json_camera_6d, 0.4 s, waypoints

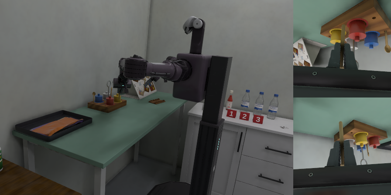R -10 -100 1719, -75 67 3, 20 26 -95, 7. L -179 -42 1440, -26 50 83, -95 0 -30, 7. Base. Camera 489, 8 -96 -25
{"right": {"position": [-0.010, -0.100, 1.719], "rotation": [0.637, 0.700, 0.323, 0.195, 0.259, -0.946], "gripper": 0.007}, "left": {"position": [-0.179, -0.042, 1.440], "rotation": [0.149, 0.868, -0.474, -0.954, 0.000, -0.300], "gripper": 0.007}, "base": [0.000, 0.000, 0.000]}

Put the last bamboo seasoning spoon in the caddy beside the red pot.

{"right": {"position": [-0.010, -0.100, 1.719], "rotation": [0.630, 0.704, 0.328, 0.195, 0.266, -0.944], "gripper": 0.000}, "left": {"position": [-0.179, -0.042, 1.440], "rotation": [0.150, 0.867, -0.475, -0.954, 0.000, -0.301], "gripper": 0.000}, "base": [0.005, 0.023, 0.116]}
